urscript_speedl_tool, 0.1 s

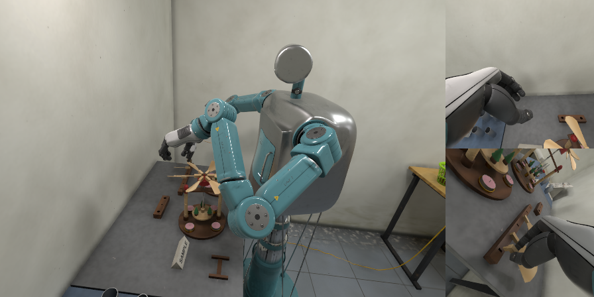R -162 720 1273, -24 97 2, -4 1 -100, 0, tips 15 36 124, 16 55 126, 7 45 63. L -125 356 662, -16 88 44, 94 0 35, 31, tips 15 -23 125, 22 -69 125, 4 -70 125. Base. Camera 784, 3 44 90, 100 -7 0

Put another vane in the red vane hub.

speedl(in_tool([-0.070, 0.102, -0.099, -0.12, 0.18, -0.99]), a=5) # right
rq_move(255) # right
set_thumb([0.000, 0.000, 0.000]) # right
set_index([0.000, 0.000, 0.000]) # right
set_middle([0.000, 0.000, 0.000]) # right
speedl(in_tool([0.000, 0.000, 0.000, 0.00, 0.00, 0.00]), a=5) # left
rq_move(170) # left
set_thumb([0.000, 0.000, 0.000]) # left
set_index([0.000, 0.000, 0.000]) # left
set_middle([0.000, 0.000, 0.000]) # left
set_base([0.000, 0.000, 0.00])
